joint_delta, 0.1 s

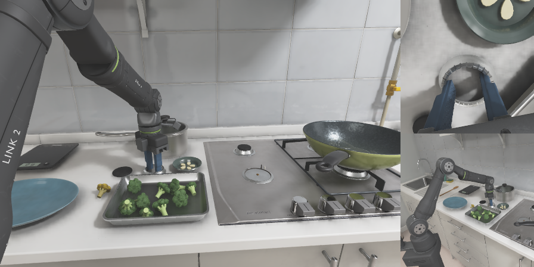R joints -35 48 70 0 62 35, 533 366 16, 0 0 -100, 0 -100 0, 35. Camera 147 -192 372, 70 63 -34, 67 -75 -2

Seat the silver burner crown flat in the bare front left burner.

R501489496500514500505
